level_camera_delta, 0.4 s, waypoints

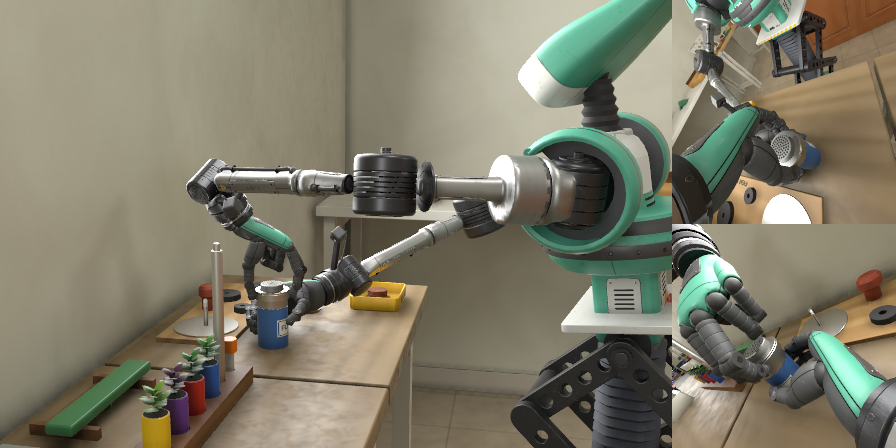R -109 457 1452, -21 25 -95, -98 -1 21, 47, tips 15 17 124, 21 79 125, 4 79 125, -12 79 122, -28 75 109. L -109 405 1448, -1 100 1, -95 0 -31, 55, tips 15 -11 125, 24 -81 125, 7 -82 126, -10 -43 56, -22 -42 51. Base. Camera 1364, 0 19 98, 100 0 0

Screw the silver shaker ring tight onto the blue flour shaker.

R500502501500500499485t501530492i500483497m500491498r500495499l500500500 L500500500500539500485t501486498i499507500m500508498r500500500l501501501 B500500500
